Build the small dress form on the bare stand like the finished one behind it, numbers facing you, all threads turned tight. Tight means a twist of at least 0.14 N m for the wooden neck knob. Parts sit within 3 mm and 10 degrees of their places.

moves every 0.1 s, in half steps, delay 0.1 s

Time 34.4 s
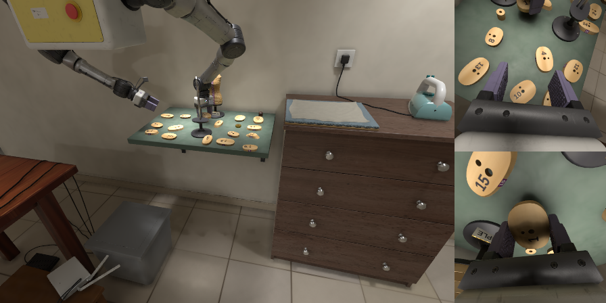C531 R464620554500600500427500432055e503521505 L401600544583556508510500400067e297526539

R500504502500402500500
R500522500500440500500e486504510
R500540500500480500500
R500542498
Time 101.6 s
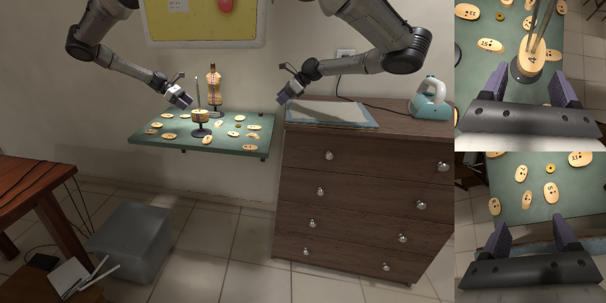C531 R554582504435575516524500597067e626526430 L448591522577561480475500403066e361517488

R450528576494490472500
R448534566494494470500
R448538544496500466500
R450540520496506466500
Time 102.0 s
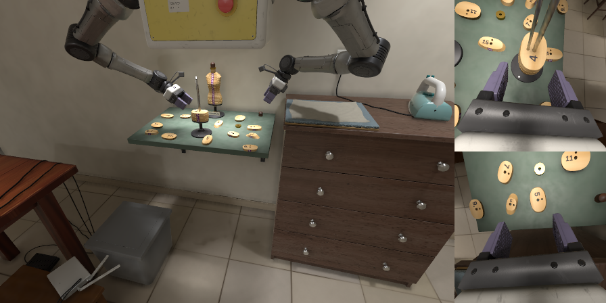C531 R543588521452587508517501599067e613532452 L448591522576561480475500403066e361516488

R456542506494506466500
R466544504494502466500e446510550
R474546508494496466500
R484552512494494468500
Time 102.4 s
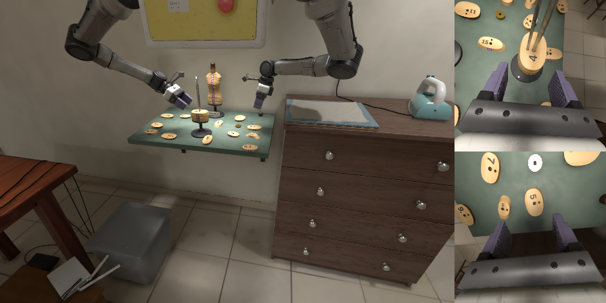C531 R534597524476597505520500598067e601536465 L448591522576561480475500403066e361516488

R488558510496496474500
R490556508498496480500
R494544502498498486500
R498530500498500492500
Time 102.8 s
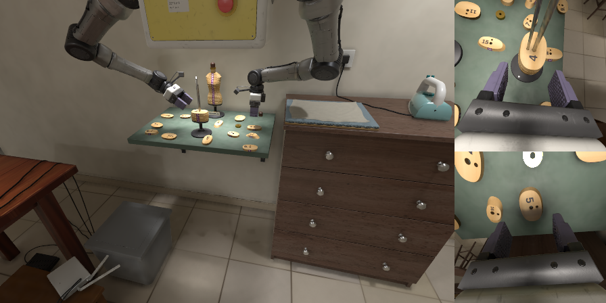C531 R531609527496600501516500599067e589539472 L448591522576561480475500403066e361516488

R500516500500500496500
R502504500
hold
hold
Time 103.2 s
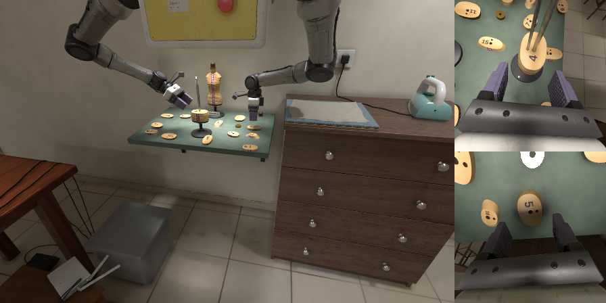C531 R531613527500600500516500599067e585540472 L448591522576561480475500403066e361516488

R504524500
R508550500500500500497e486512498
R506564498e478516498 Le500494506
R504560500e472518496
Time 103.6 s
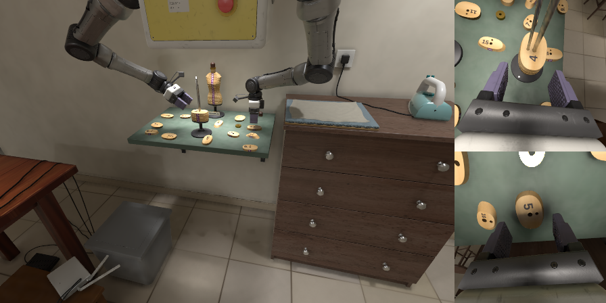C531 R532619526500600500516500599067e584542472 L448591522576561480475500403066e361516488

R502548500e476514496
R500532498
R500514500
hold
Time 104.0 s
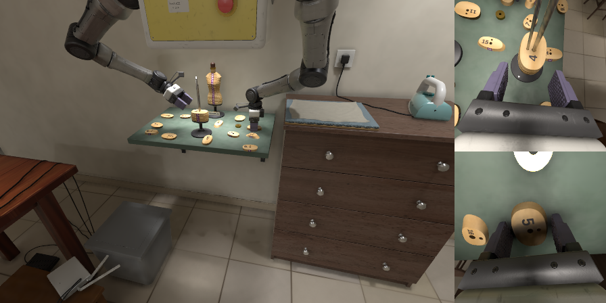C531 R532629526500600500516500599064e579545471 L448591522576561480475500403066e361516489

hold
R500502500500500500497
R500502500500500500496
hold
R500502500
hold
